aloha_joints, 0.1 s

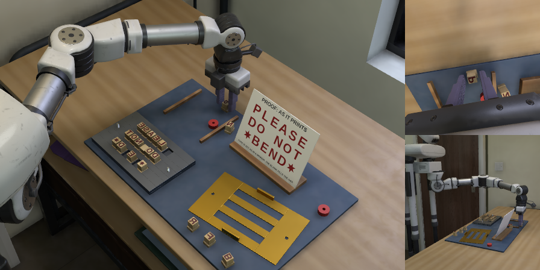R joints -31 94 99 69 83 83 -30, 870 -41 35, 0 -1 -100, -14 -99 1, 30. Torso joints 600. Base. Camera -46 -636 1036, 56 41 -72, 59 -81 0
[-0.533, 1.640, 1.734, 1.210, 1.442, 1.442, -0.520, 0.27, 0.600, 0.000, 0.000, 0.000]

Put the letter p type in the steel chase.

[-0.532, 1.639, 1.735, 1.211, 1.444, 1.440, -0.521, 0.00, 0.600, 0.000, 0.000, 0.000]
